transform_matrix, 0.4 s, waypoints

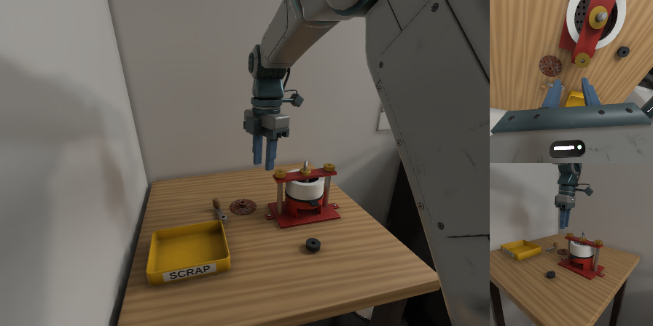R 634 2 158, -3 7 -100, -92 -38 1, 36. Camera 93 159 407, 90 -18 -41, -22 -98 -4
matrix: 0.380 -0.925 -0.033 0.634 -0.922 -0.381 0.066 0.002 -0.073 0.005 -0.997 0.158; gripper: 0.036

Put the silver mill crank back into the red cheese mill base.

matrix: 0.910 -0.400 -0.107 0.638 -0.398 -0.917 0.040 0.082 -0.114 0.006 -0.993 0.113
